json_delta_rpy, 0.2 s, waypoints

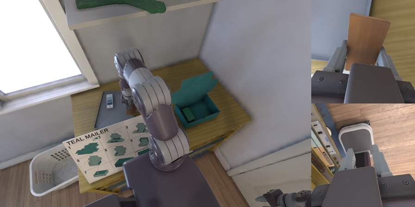R 395 -126 124, -7 0 -100, -1 -100 1, 38. L 15 596 94, -1 1 -100, 92 -39 -1, 61. Base. Head 68 56. Camera -32 69 888, 21 52 -83, 93 -38 0

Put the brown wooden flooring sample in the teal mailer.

{"right": {"position": {"x": -0.1, "y": 0.0, "z": 0.1}, "rotation": {"roll": 0.1, "pitch": 0.0, "yaw": 0.0}}, "left": {"position": {"x": 50.7, "y": -14.0, "z": 9.4}, "rotation": {"roll": -0.3, "pitch": -0.3, "yaw": 6.1}, "grip": 0.51}, "base": {"forward": -0.1, "left": 0.0, "turn_left": 0.0}}
